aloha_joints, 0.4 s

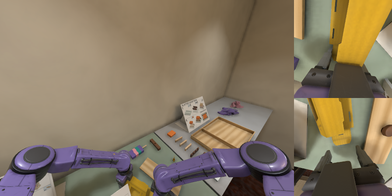R joints 105 21 52 112 -72 -61 37, 401 -48 905, 2 5 -100, 91 -41 0, 80. L joints 99 30 51 96 -67 -64 -35, 489 143 873, 0 0 -100, -91 41 0, 65. Torso joints 834. Base. Camera 143 4 1587, 92 3 -39, 4 -100 0
[1.727, 0.527, 0.886, 1.679, -1.178, -1.117, -0.613, 0.69, 1.832, 0.368, 0.910, 1.949, -1.263, -1.071, 0.639, 0.85, 0.834, 0.000, 0.000, 0.000]

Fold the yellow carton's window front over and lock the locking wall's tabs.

[1.727, 0.529, 0.884, 1.682, -1.182, -1.115, -0.611, 0.81, 1.828, 0.366, 0.910, 1.947, -1.268, -1.069, 0.643, 0.85, 0.835, 0.000, 0.000, 0.000]
